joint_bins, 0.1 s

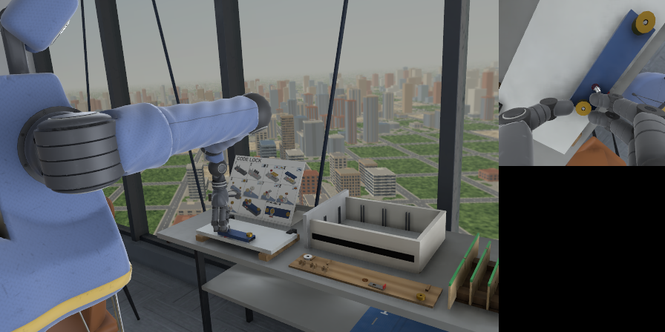R joints 92 -11 -113 69 -68 10 -47, 759 284 60, -1 0 -100, -79 -62 1, 23, tips 0 -24 159, 15 21 160, -15 21 160. Torso joints 743. Base. Camera -163 -959 684, 64 73 -23, 74 -67 -8

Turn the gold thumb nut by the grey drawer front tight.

128 128 128 128 128 128 128 26 128 129 128 128 127 128 128 127 128 128 128 128 128
